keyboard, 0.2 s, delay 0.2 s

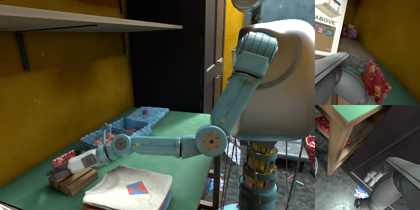R 472 525 1291, 32 94 -13, -87 34 36, 42, tips 15 18 124, 21 75 126, 4 75 125. L -334 407 647, -75 46 48, 54 0 84, 96, tips 15 12 123, 21 -106 124, 4 -106 125. Base. Camera 1258, -1 30 96, 100 5 0

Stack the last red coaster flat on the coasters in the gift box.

L> x7 thumb 0 -2 -1 index 0 2 0 middle 0 3 0
